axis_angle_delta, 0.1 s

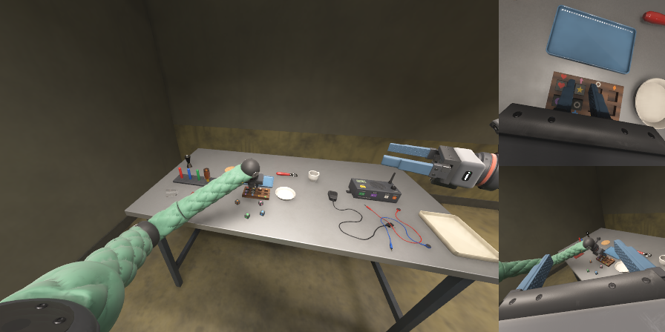R 595 -160 444, 38 92 -7, 92 -38 -7, 110. L 868 273 51, 52 9 -85, 17 -99 0, 26. Camera 147 31 615, 81 30 -50, 35 -94 0

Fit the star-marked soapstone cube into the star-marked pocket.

right position: 0.0 0.0 0.0
left position: 0.0 0.2 0.0
